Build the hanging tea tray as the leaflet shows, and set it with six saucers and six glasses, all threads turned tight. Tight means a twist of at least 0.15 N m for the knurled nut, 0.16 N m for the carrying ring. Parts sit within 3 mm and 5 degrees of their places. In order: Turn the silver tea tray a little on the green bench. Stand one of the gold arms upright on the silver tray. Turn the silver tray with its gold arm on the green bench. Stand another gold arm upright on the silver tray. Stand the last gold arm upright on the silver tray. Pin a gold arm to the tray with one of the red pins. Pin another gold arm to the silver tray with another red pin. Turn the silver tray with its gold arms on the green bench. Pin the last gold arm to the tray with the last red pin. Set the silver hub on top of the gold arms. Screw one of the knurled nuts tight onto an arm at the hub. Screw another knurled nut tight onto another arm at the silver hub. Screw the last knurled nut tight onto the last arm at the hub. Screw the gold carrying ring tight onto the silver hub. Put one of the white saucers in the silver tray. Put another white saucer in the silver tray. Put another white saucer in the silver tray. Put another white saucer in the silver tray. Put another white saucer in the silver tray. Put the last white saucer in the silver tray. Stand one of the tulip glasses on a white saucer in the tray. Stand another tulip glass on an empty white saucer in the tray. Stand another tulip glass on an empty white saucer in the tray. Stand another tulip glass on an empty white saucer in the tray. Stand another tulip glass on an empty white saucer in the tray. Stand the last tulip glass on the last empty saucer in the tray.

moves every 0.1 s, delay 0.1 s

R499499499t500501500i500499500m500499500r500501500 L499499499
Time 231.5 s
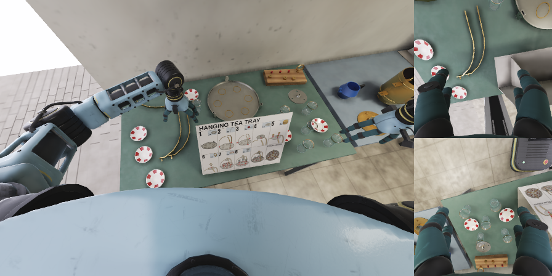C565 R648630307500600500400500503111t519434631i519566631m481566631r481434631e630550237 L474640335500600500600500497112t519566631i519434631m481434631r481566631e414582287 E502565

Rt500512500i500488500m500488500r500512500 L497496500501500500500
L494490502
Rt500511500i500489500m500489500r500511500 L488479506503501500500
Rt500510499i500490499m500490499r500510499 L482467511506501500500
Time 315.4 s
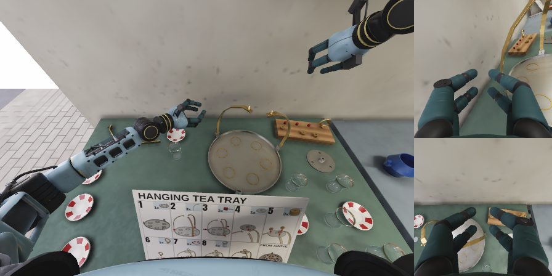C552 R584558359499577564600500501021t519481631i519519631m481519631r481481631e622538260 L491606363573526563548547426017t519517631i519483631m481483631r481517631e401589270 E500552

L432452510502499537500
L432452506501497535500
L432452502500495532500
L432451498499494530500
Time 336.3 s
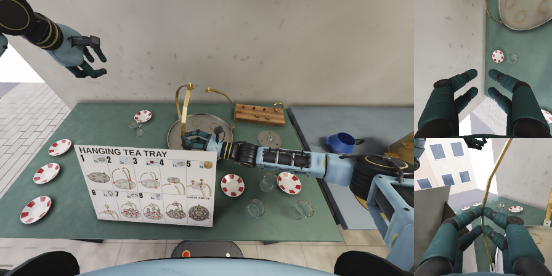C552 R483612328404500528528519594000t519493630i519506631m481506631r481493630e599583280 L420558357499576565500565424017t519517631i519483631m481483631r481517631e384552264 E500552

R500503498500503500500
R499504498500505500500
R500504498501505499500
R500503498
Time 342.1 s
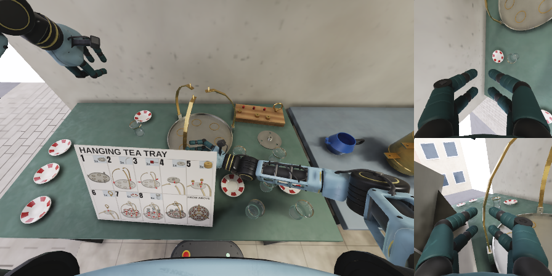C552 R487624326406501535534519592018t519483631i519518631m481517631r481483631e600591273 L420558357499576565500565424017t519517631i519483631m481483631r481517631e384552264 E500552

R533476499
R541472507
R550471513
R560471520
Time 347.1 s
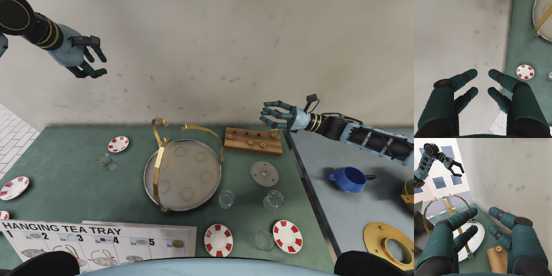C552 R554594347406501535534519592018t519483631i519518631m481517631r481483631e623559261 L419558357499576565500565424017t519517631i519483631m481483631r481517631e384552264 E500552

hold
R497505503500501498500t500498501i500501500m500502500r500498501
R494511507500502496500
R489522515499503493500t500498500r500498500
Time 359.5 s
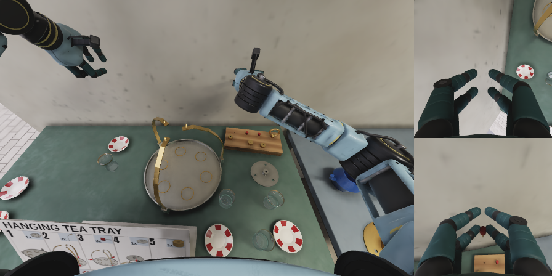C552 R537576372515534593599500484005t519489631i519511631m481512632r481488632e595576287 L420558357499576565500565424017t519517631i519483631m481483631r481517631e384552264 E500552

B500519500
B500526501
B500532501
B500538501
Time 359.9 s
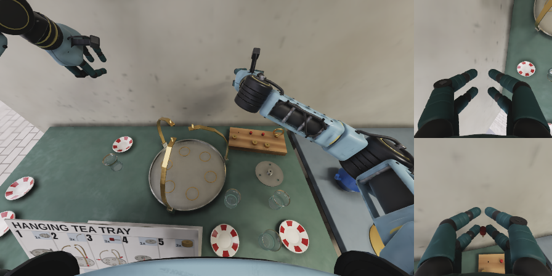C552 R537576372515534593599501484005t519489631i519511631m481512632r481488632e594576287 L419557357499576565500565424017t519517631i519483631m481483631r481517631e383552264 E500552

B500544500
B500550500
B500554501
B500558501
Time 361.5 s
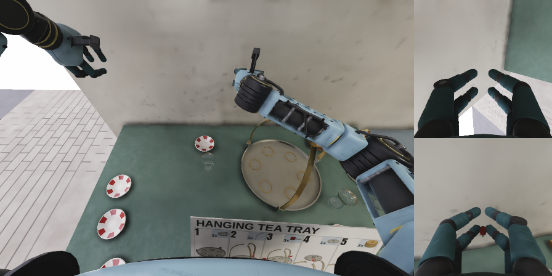C552 R537576372515534593599500484005t519489631i519511631m481512632r481488632e595576287 L420558357499576565500565424017t519517631i519483631m481483631r481517631e385552265 E500552

B500547501
B500542500
B500536500
B500529500
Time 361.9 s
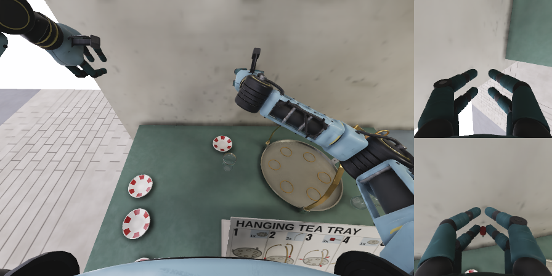C552 R537576372515534593599500484005t519489631i519511631m481512632r481488632e595576287 L420558357500576565500565424017t519517631i519483631m481483631r481517631e385552264 E500552

B500522501
B500515501
B500508500
hold
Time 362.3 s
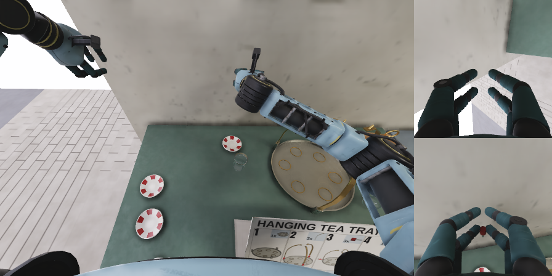C552 R538576372515534593599500484005t519489631i519511631m481512632r481488632e596576287 L420558357500576565500565424017t519517631i519483631m481483631r481517631e385552265 E500552

hold
hold
hold
hold
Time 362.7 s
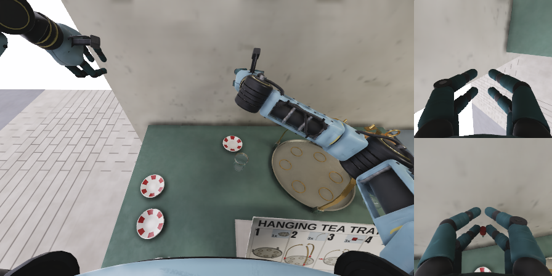C552 R537576372515534593599501484005t519489631i519511631m481512632r481488632e594576287 L420558357499576565500565424017t519517631i519483631m481483631r481517631e384552264 E500552

R505503498498500498500e500505498
R512508497494500495500e501508496
R521519496488499490500
R527530495482498485500
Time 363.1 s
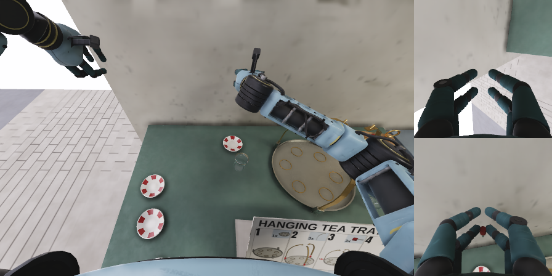C552 R538577372516536592599498484005t519489631i519511631m481512632r481488632e595577286 L420558357499576565500565424017t519517631i519483631m481483631r481517631e385552264 E500552

R533543494475497479500
R536553493469496475500
R537559493465495473500
R536561494462494473500e496494505
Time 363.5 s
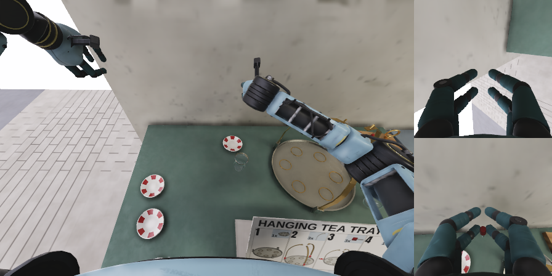C552 R546587371521550584597479488005t519489631i519511631m481512632r481488632e598577284 L420558357499576565500565424017t519517631i519483631m481483631r481517631e384552264 E500552

R534562494461494474500e489495509
R533562495460493475500e483496512
R533563494459493477500e476500514
R532563495459492479500e469502516
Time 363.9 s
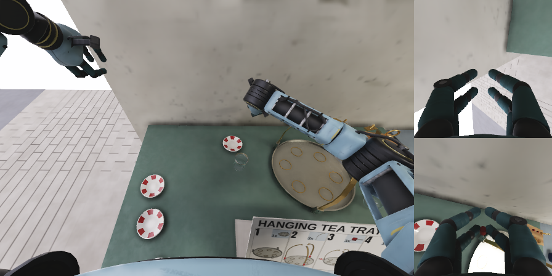C552 R559611369538574556584447514005t519489631i519511631m481512632r481488632e595576286 L420558357499576565500565424017t519517631i519483631m481483631r481517631e384552264 E500552

R531563495460493482500e463503516
R529562495463494485500
R524557495470495489500
R519552494477496493500
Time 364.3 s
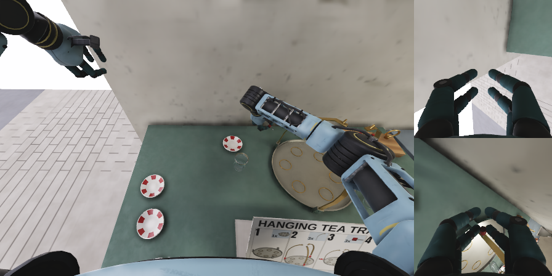C552 R569629367551582528570442542005t519489631i519511631m481512632r481488632e585577291 L420558357499576565500565424017t519517631i519483631m481483631r481517631e384552264 E500552

R513543494486497496500
R509535495
R505525496498499499500
R503517497
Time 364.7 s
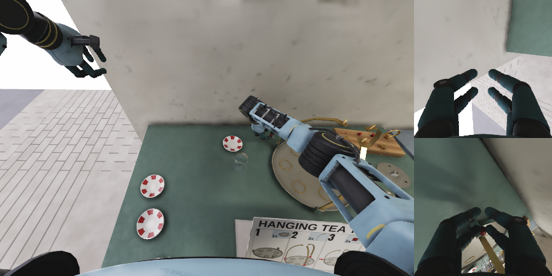C552 R575647365558581508563450559005t519489631i519511631m481512632r481488632e573580293 L420558357499576565500565424017t519517631i519483631m481483631r481517631e384552264 E500552

R501510498
hold
hold
hold
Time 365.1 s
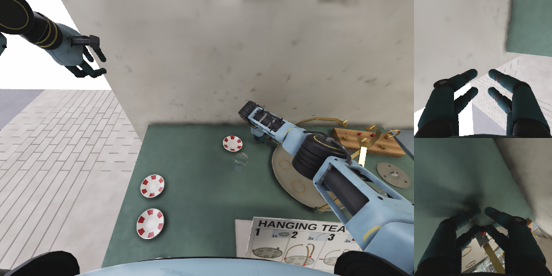C552 R576652365558581508563450560005t519489631i519511631m481512632r481488632e570582292 L420558357499576565500565424017t519517631i519483631m481483631r481517631e384552264 E500552

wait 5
R501499497
R502499496500499501500
R503499495
R504499494500499501500
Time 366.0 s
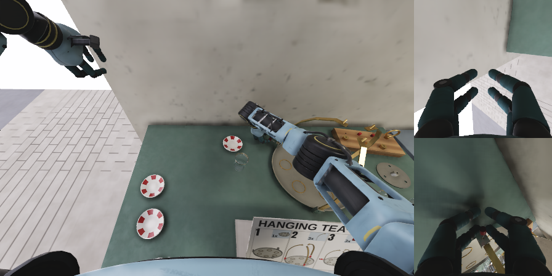C552 R576652365558581508562450560005t519489631i519511631m481512632r481488632e571582292 L420558357499576565500565424017t519517631i519483631m481483631r481517631e384552264 E500552

hold
hold
hold
hold
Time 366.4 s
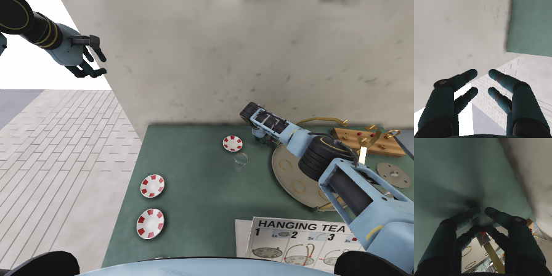C552 R577652364557582509562450560005t519489631i519511631m481512632r481488632e574582292 L420558357499576565500565424017t519517631i519483631m481483631r481517631e384552264 E500552

hold
R502500497
R503500496
R504500495
R505499495
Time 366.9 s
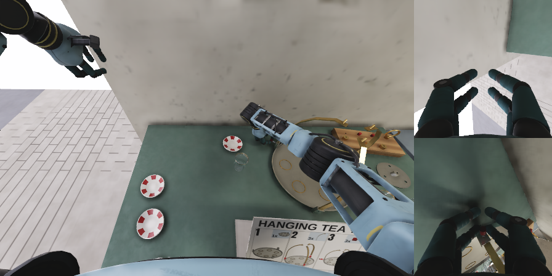C552 R577652363557582509562450560005t519489631i519511631m481512632r481488632e575582291 L420558357499576565500565424017t519517631i519483631m481483631r481517631e384552264 E500552

R505499495
R504499495
R504500495
R505500494
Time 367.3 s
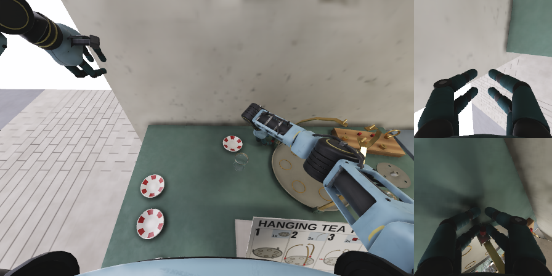C552 R578652362557582509562450560005t519489631i519511631m481512632r481488632e577583291 L420558357499576565500565424017t519517631i519483631m481483631r481517631e384552264 E500552

R504500494500499500500
R504500494
R505499495
R504499495
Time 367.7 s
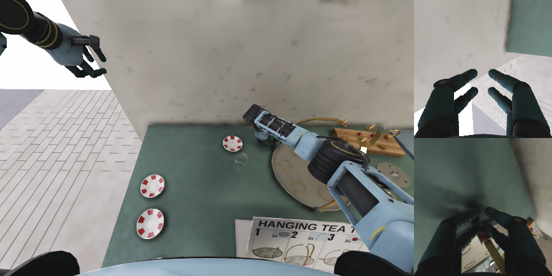C552 R579652360557582509562450561005t519489631i519511631m481512632r481488632e580583290 L420558357499576565500565424017t519517631i519483631m481483631r481517631e384552264 E500552

R503499496
hold
hold
hold
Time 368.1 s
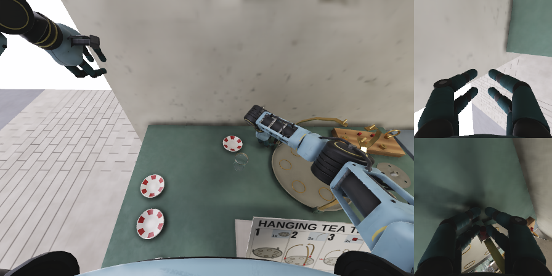C552 R580652360557582509562450561005t519489631i519511631m481512632r481488632e582583289 L420558357499576565500565424017t519517631i519483631m481483631r481517631e384552264 E500552

Rm500507500r500494500
R501499499501500500500m500507499r500492500
hold
Rm500506499r500494499
Rm500502500r500499499
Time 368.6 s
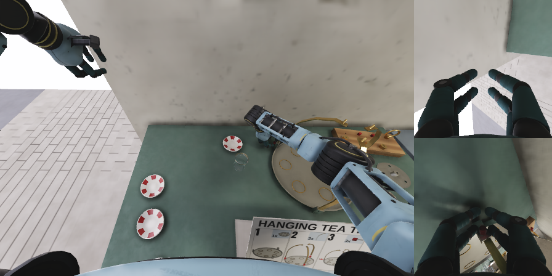C552 R580652360557582510562450561005t519489631i519511631m481517631r481482632e582583289 L420558357499576565500565424017t519517631i519483631m481483631r481517631e384552264 E500552

Rm500501500r500501499
Rm500499500
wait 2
R499498500m500499500
R497496502
R495491504499500500500
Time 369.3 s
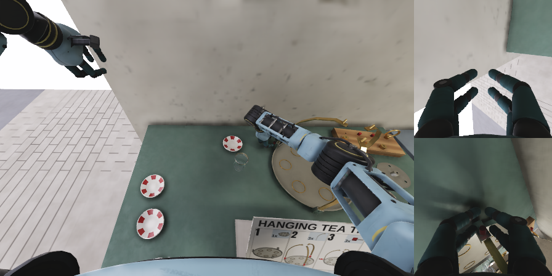C552 R580652360557582510562450561005t519489631i519511631m481519631r481481631e582583289 L420558357499576565500565424017t519517631i519483631m481483631r481517631e384552264 E500552

R494485505
R494478505
R494472505
R496463504
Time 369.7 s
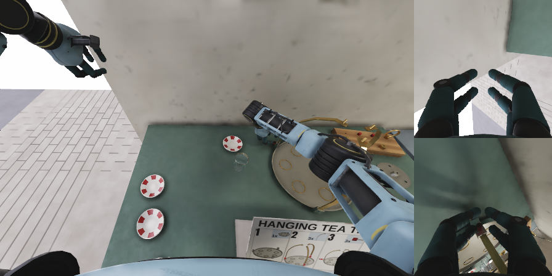C552 R578647362557582509562450561005t519489631i519511631m481518631r481481631e580582290 L420558357499576565500565424017t519517631i519483631m481483631r481517631e384552264 E500552

R498454503e508480506
R499445501
R500437500
R500430499
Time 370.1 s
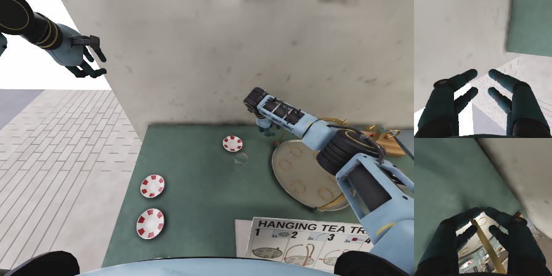C552 R577632363557582510562450561005t519489631i519511631m481518631r481481631e583577292 L420558357499576565500565424017t519517631i519483631m481483631r481517631e384552264 E500552

R501426499
R501424499
R501425499e502467507
R501430499
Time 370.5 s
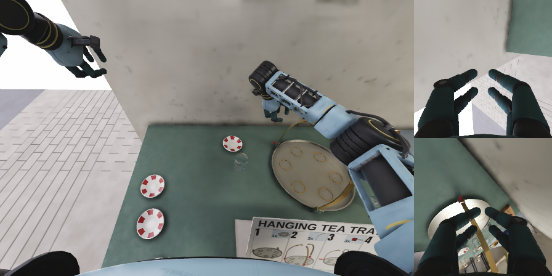C552 R577612363557582510562450561005t519489631i519511631m481518631r481481631e587568293 L420558357499576565500565424017t519517631i519483631m481483631r481517631e384552264 E500552

R501438498e498467506
R501452498e497470505
R501465498e497474504
R501480499
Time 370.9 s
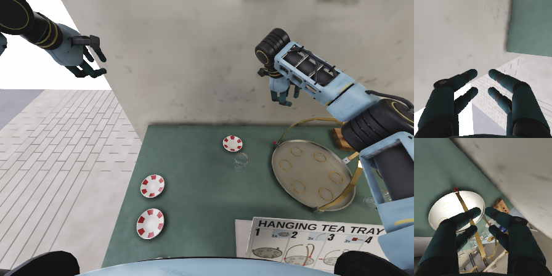C552 R577590363557582509562450561005t519489631i519511631m481518631r481481631e588558294 L420558357499576565500565424017t519517631i519483631m481483631r481517631e384552264 E500552

R501490499
hold
hold
hold
B500497500
